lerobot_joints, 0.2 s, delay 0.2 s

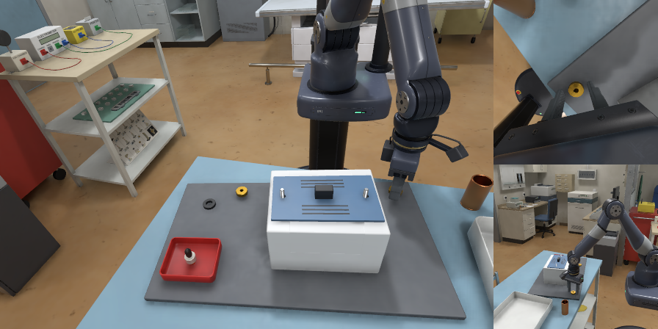R joints -20 47 91 0 42 -55, 479 155 834, -1 0 -100, 97 -26 -1, 45. Torso joints 507. Base. Camera 1026 -7 1345, -73 -25 -63, -23 97 -12
{"j1.pos": -20.3, "j2.pos": 47.5, "j3.pos": 91.2, "j4.pos": 0.0, "j5.pos": 41.7, "j6.pos": -54.9, "grip.pos": 41, "t1.pos": 507.1, "forward.pos": 0.0, "left.pos": 0.0, "turn_left.pos": 0.0}

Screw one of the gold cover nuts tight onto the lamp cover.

{"j1.pos": -20.3, "j2.pos": 48.4, "j3.pos": 91.3, "j4.pos": -0.1, "j5.pos": 40.3, "j6.pos": -54.8, "grip.pos": 21, "t1.pos": 507.2, "forward.pos": 0.0, "left.pos": 0.1, "turn_left.pos": 0.0}
